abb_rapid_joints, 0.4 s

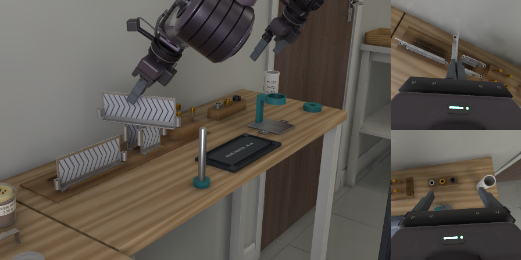R joints -15 68 -20 120 -23 -43 -93, 442 -310 188, 58 -3 -82, -5 -100 0, 110. L joints 9 42 -45 108 -9 -66 -96, 493 191 156, 56 12 -82, 32 -94 8, 3. Torso joints 917. Base. Camera -309 1037 503, 56 -75 -34, -80 -60 2
T_ROB_R: MoveAbsJ [-14.8,68.2,-20.0,119.7,-23.4,-43.3,-93.2], vmax, fine, tool0;
T_ROB_R: g_MoveTo 110.0;
T_ROB_L: MoveAbsJ [9.3,41.7,-44.5,107.7,-9.5,-66.5,-96.3], vmax, fine, tool0;
T_ROB_L: g_MoveTo 2.5;
Set_torso [917.0];
Set_base [0.0,0.0,0.0];

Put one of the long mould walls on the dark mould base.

T_ROB_L: MoveAbsJ [8.8,45.0,-45.7,110.3,-16.1,-55.9,-101.3], vmax, fine, tool0;
T_ROB_L: g_MoveTo 0.0;
Set_base [-0.1,0.0,0.0];
